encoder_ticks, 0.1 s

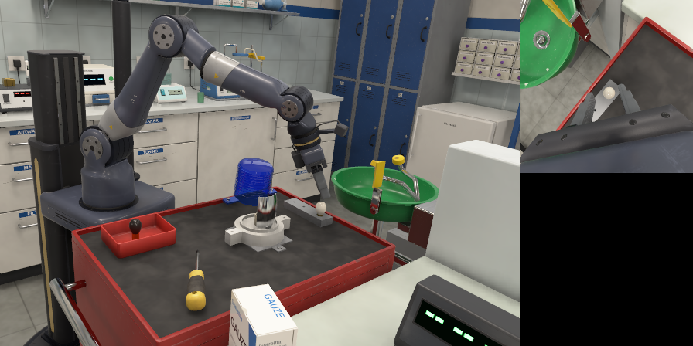R joints -16 40 67 12 53 -28, 632 201 977, 30 25 -92, 63 -78 -1, 45. Torso joints 451. Camera 1087 -727 1358, -54 78 -33, 81 59 7
1868,2499,2805,2181,2650,1727,45,451

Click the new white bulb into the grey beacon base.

1868,2509,2816,2185,2630,1721,45,451
